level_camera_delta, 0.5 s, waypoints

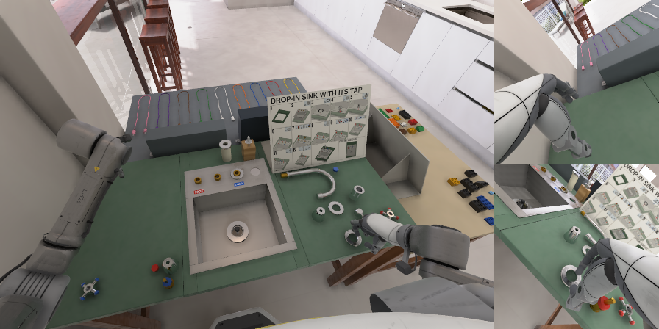R 362 679 256, 0 100 0, -46 0 89, 11, tips 17 32 122, 18 70 124, 7 47 80, -11 43 71. L -429 556 473, 0 100 0, 52 0 -85, 91, tips 10 2 133, 26 -105 135, 7 -105 135, -11 -43 71. Base. Head -12 50. Camera 1559, 0 77 64, 100 0 0

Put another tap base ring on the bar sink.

R498530500500500500499t500500500i500500500m500499499r500500500 L500500500t500500500i500499500m500499500r500500500 B500500500 E499499
